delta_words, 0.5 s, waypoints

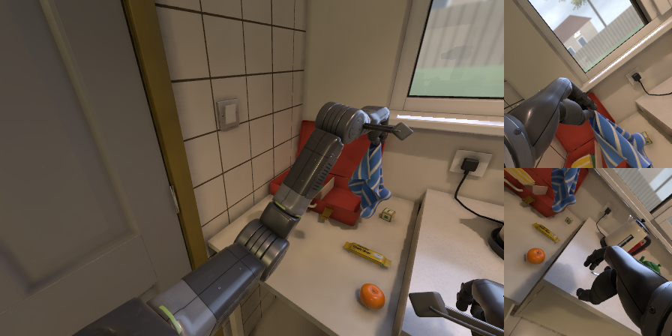R 318 381 182, 15 97 19, 60 -24 76, 49, tips 15 15 124, 24 79 125, 6 79 125, -10 40 66, -21 39 60. L 330 186 535, 48 77 43, -57 64 -51, 0, tips 13 -39 125, 25 -46 124, 4 -48 126, -10 -43 56, -22 -42 51. Base. Head 41 22. Camera 1364, -2 43 90, 100 6 0

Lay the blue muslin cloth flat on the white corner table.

R away 1 open 1t500500500i500499500m500499500r500500500l500500500 L right 50 down 1 near 29 cw 5t504480493i496508497m501510494r500500500l501501501 B503489550
